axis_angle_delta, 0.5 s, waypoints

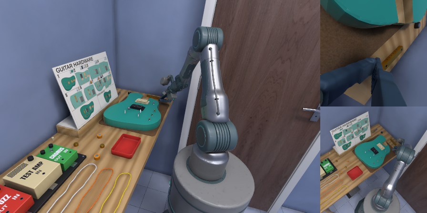R 420 -500 14, 57 -26 -78, 56 -58 60, 0. Base. Camera 85 601 575, 26 -84 -47, -94 -34 9

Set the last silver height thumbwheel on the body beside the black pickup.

position: -1.9 -1.2 -0.4; rotation: 0.09 0.12 -0.99 4.5
base: 0.0 0.0 0.0
